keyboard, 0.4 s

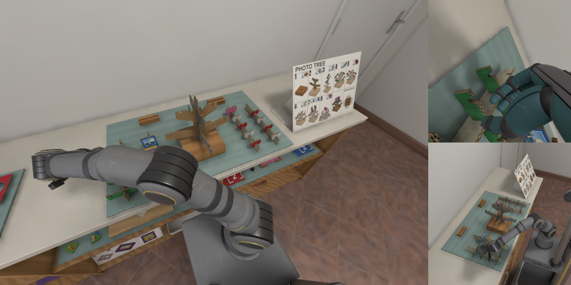R -379 502 308, 29 95 13, -40 0 92, 17, tips 13 24 104, 18 54 105, 3 54 105. Base. Head -23 51. Camera 576, 0 78 63, 100 0 0

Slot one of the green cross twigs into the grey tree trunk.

> a1 f12 w3
